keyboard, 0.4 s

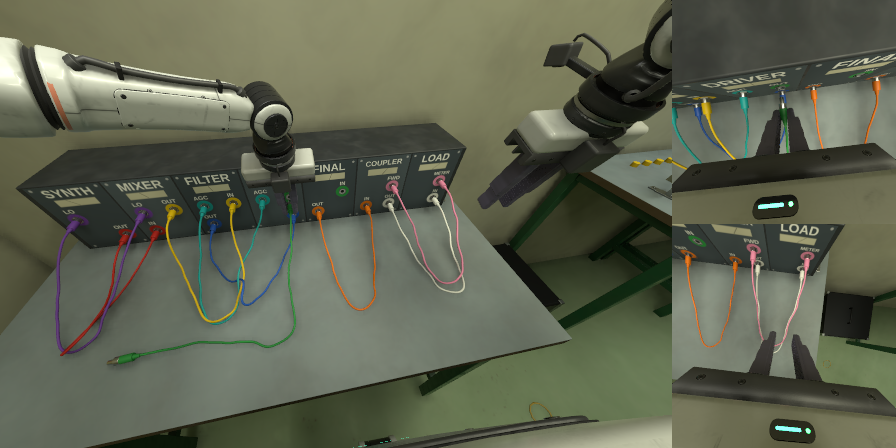R 293 257 320, -4 96 29, 99 0 14, 30. L -114 362 417, -5 96 29, 98 0 18, 13. Base. Head -8 45. Camera 473, 0 71 71, 100 0 0

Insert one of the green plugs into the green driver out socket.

L> a3 w15 x13
